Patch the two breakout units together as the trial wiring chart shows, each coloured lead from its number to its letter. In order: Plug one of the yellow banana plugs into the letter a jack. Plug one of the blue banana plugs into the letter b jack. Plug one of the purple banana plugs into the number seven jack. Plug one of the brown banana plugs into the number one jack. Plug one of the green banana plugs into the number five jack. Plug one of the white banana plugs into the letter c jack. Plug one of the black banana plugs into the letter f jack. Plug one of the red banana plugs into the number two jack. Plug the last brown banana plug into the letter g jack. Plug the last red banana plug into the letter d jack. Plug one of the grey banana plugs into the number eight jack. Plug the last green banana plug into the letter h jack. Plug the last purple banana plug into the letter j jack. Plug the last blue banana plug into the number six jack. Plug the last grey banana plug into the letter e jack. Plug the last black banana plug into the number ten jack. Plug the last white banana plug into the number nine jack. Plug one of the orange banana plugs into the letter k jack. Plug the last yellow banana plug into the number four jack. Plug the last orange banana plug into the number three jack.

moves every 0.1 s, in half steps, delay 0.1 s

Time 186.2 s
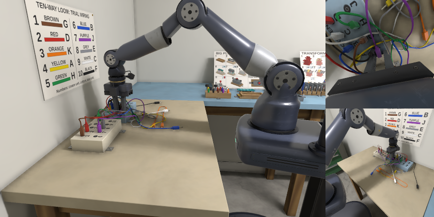C518 R449570460501600504596500472024e522473439

hold
hold
R503500501500500500476
hold
hold
hold
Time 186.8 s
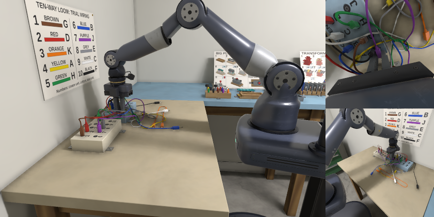C518 R449570460501600504596500472012e522473439

hold
hold
R504492500
R508476498
R513456491
R522444482
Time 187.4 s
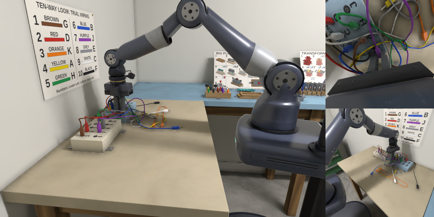C518 R450568460501600503596500472011e523472439

R539448463498500501500
R556462439
R563486419497500499500
R562514408496500500500
R553538413
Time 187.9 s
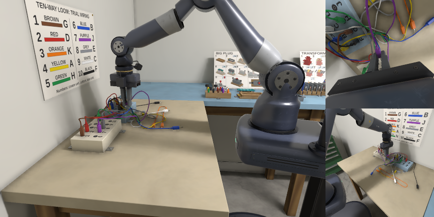C518 R462558444501600502596500472011e535456429

R545552422
R532558433498500501500
R524558447
R519552463
R513546473
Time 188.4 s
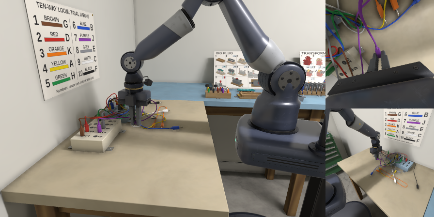C518 R471573426500600501596500472011e533457422

R509538482
R506528490
R503514496498500501500
R502506499
hold
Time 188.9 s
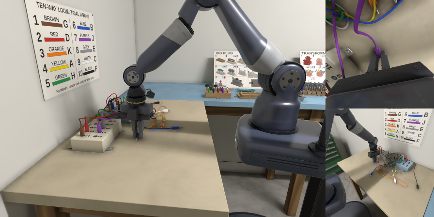C518 R473581422500600500596500472011e530460421

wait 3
R501498502
hold
R502498504
hold
hold
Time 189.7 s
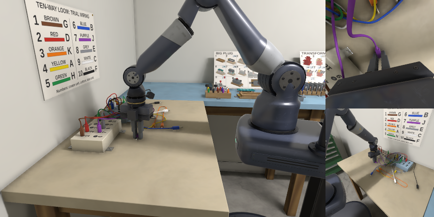C518 R472581422500600500596500472011e530460421

hold
R502498499500500500513
hold
hold
hold
R502492504498500501500
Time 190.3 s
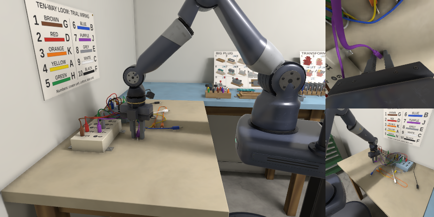C518 R472581422500600500596500472024e530460421

R503482510492500502500
R505476513482500505500
R507478512471500509500
R507482512458500511500
R505484513448502514500
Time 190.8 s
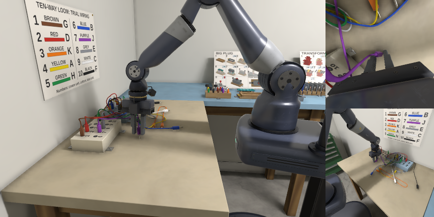C518 R473577424495599483596500472024e534457429

R504484512443502517500
R504482512438500519500
R503482514441500518500
R503482514449500516500
R504482516459500513500
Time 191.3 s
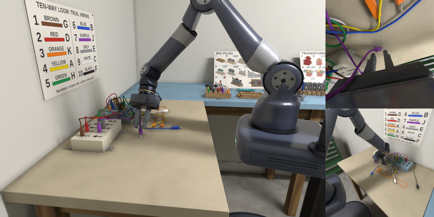C518 R474573428482576437596499471024e533463447

R506482520472500511500
R507486521483500507500
R506496520
R505502513
hold
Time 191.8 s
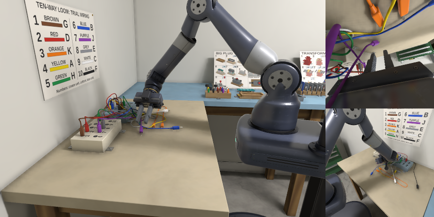C518 R475570433477561424596500471024e533466453

hold
hold
hold
hold
R504500498
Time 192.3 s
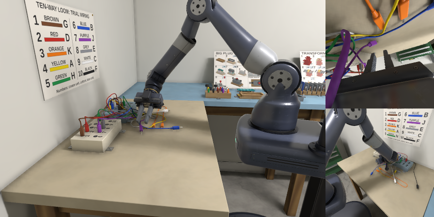C518 R475570434477562425596500471024e533466454

hold
hold
hold
R498488505505496502500
R498478513513488502500
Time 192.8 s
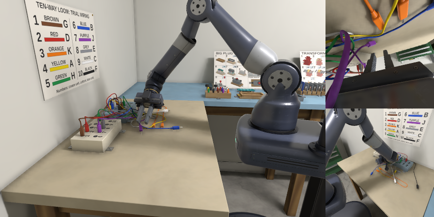C518 R475570434477562425596500472024e534466453

R499478514523476501500
R498484513531464499500
R498486513539458497500
R497486515543458495500
R497486520537466496500
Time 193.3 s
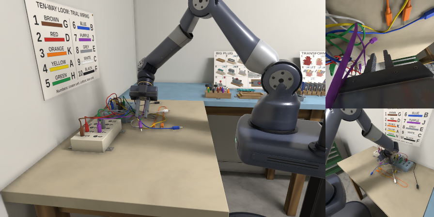C518 R474565437498580441600503501024e534462446

R496488522528476497500
R496496522515490499500
R497506520506498499500
R499508512
R500502504500502500500
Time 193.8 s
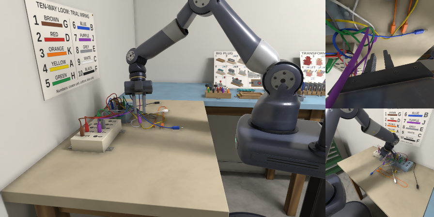C518 R473565443507589456599499515024e532462444

hold
hold
hold
R503498501514492504500
R503500501527486508500
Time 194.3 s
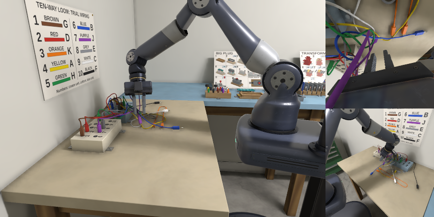C518 R473565443507591459599500517024e533461443

R503500501534484509500
R502502504534482509500
R502502504534482509500
R502502504534482509500
R501504506534484509500
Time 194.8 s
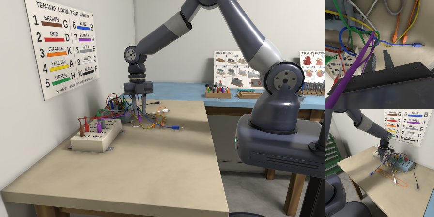C518 R472566443503599490595500532024e536456434

R502504508534484509500
R503506510534482509500
R500506509532482510500
R501508511532484510500
R501508511532484508500
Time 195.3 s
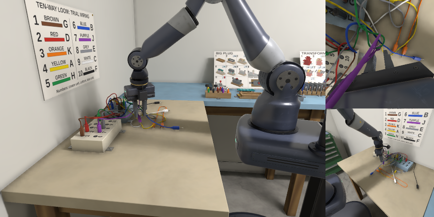C518 R472568445495598518589496545024e538453427

R501504506521490505500
hold
hold
hold
hold
R504500503
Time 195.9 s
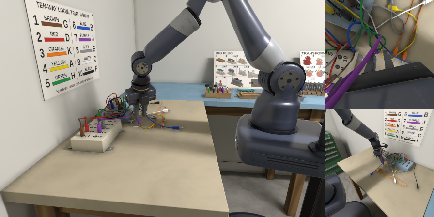C518 R472569446491595530587493549024e538453424

hold
hold
R501498502
hold
hold
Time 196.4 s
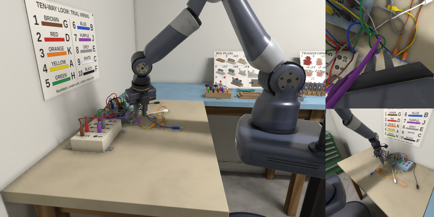C518 R472569447491595530587493549024e538453424

hold
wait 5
R500502500512496501505
R497504499526492502500
R495510498530492502500
R496514502529492503500
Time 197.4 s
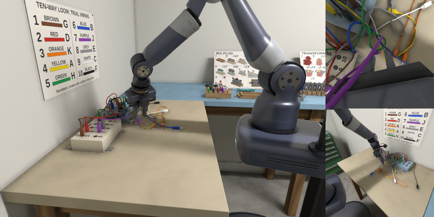C518 R472570446489591540585488551029e536455421

R498516505523492501500
R500514504517494502500
R502510504510498502500
R503506501
R501502502
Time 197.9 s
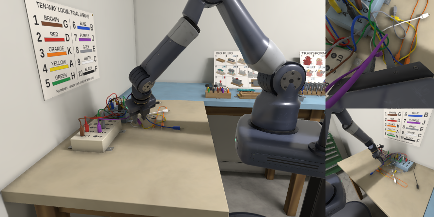C518 R471573447486583554583480553029e532458417

hold
hold
hold
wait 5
R501500506
R498502510
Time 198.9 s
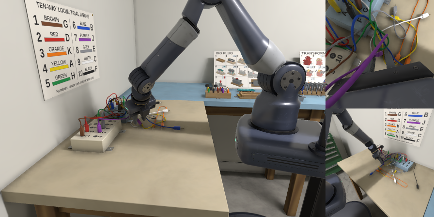C518 R471574447486583554583480553029e532458418

R498502513
R498502510
hold
hold
R501498502
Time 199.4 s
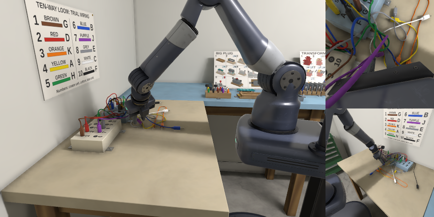C518 R470575449486583554583480553029e531459419

hold
hold
hold
hold
hold
hold
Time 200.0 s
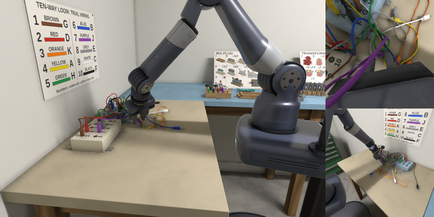C518 R470575449486583554583480553029e531459419

hold
hold
hold
R503498501500500500471
hold
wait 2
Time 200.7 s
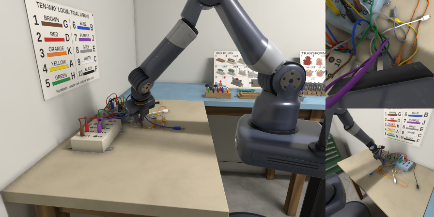C518 R470574450486583554583480552015e531459419

hold
hold
R496508500
hold
hold
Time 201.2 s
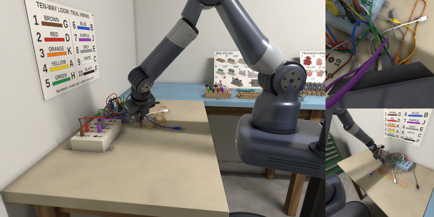C518 R471574450487583555583478552013e531459418

hold
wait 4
R495488503497498506500
R490468507496498509500
R487446518493494504500
R485432531489486497500
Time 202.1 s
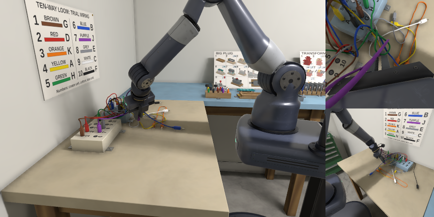C518 R469567451484584553582482554011e535455420

R478430543483474489500
R474438554478464484500
R472448562479458486500
R471458570478454489500
R470466575479450495500
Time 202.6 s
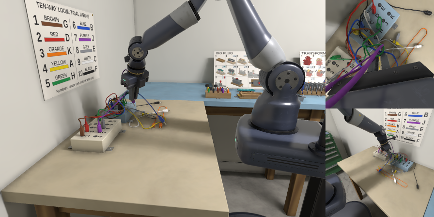C518 R461552466480593530558486580011e542451432

R470474579480446501500
R471484579485444506500
R471496579490446510500
R471512577492462511500
R469528571496478509500
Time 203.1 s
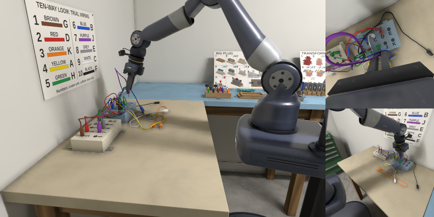C518 R454549485468594507519499598011e541455445

R474544545499490503500
R482550517499496498500
R490540494498498496500
R496528484498498496500
R500512487
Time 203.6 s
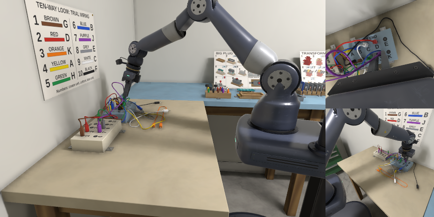C518 R448561492468595502512502599011e533466454

hold
R501502497
hold
hold
hold
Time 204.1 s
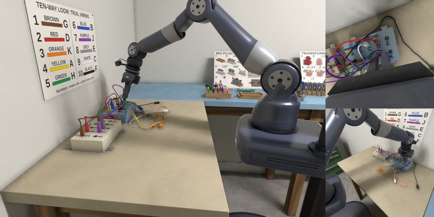C518 R448561492468595502512502599011e533466454

hold
hold
hold
hold
hold
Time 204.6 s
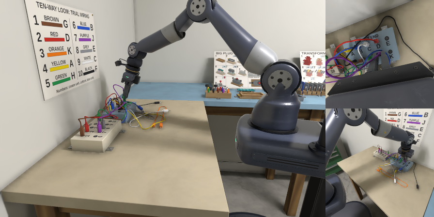C518 R448561492468595502512502599011e533466454

R507498496498500510500
R512496496497500515500
R511498499498500513500
R504500500498500505500
R502506499
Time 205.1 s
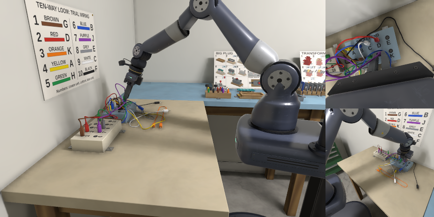C518 R450561491461592501511504599011e536464454

R502510499
R502516499
R502522499
hold
R502524499
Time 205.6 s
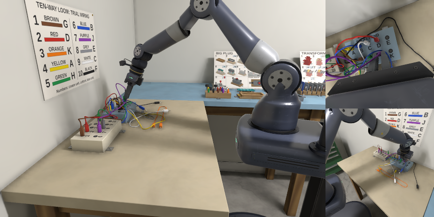C518 R450561491459591501511504599011e536464454

hold
hold
hold
hold
R501510497499500498500
R501498497500500500500
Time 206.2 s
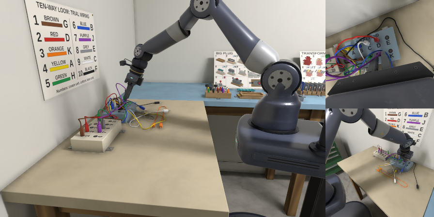C518 R450561491459591501511504599011e536464454

R504494498504500498500
R506494499505500497500
R506498499
R504500500
R502504499
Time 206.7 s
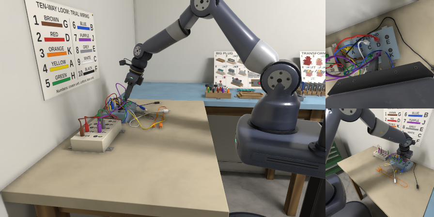C518 R450561491460592503511501599011e537463453

R502508499
R502512499
R504514500
R504510498
hold
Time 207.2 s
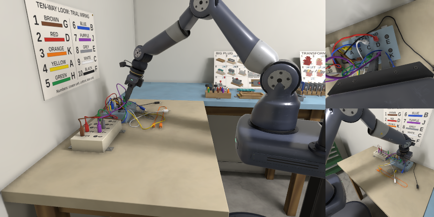C518 R450563491460591503511501599011e536463454

hold
hold
R504512498
R504520500
R504526498
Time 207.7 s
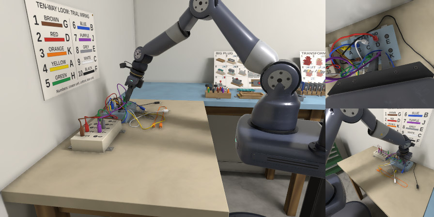C518 R450564491459591504511501599011e536464454

R504532498
R504530498
hold
R504522498
R504512498
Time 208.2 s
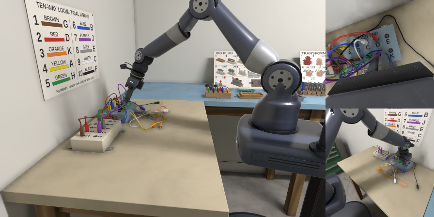C518 R450565491459591504511501599011e535464454

R504506498
R504504500
R504502500
hold
hold
R504502500501500497513
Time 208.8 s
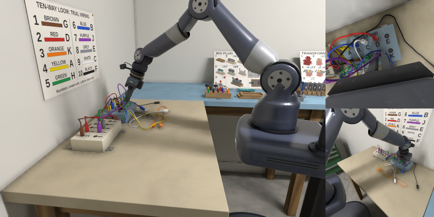C518 R450565491460591503511501599011e535464454

hold
R502500499500500500500
hold
R504490500
R509478500501500502500
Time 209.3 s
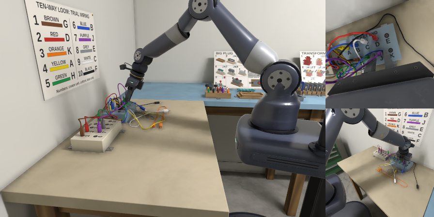C518 R451565491460592504511501599024e535464454

R515458499502500504500
R522440499503502505500
R529432503500500496500
R534436509495494478500
R536458517490492460500
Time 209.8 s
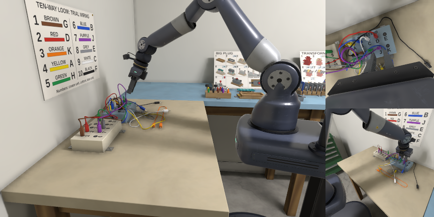C518 R457550492465594503510501599024e542457451

R542488523487496446500
R538516525488500439500
R529534521490502439500
R520546512493502449500
R513554507495502464500
